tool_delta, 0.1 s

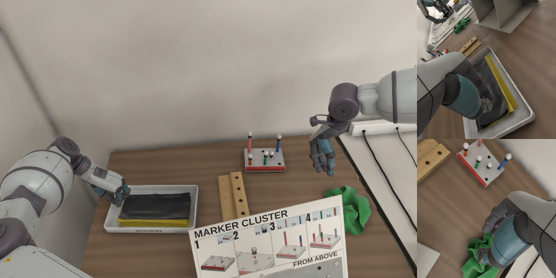R 339 755 671, 13 84 -53, -18 54 82, 35, tips 22 30 153, 30 85 154, 6 86 154. L -374 826 628, -1 100 7, -100 -1 7, 0, tips 20 -51 152, 31 -65 155, 6 -63 154. Base. Camera 931, -4 66 75, 100 6 0

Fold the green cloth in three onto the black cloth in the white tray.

R479493515504499498499t500501500i500500500m500500500 L500500500500500500501t501498500i500502499m500501500 B500500500
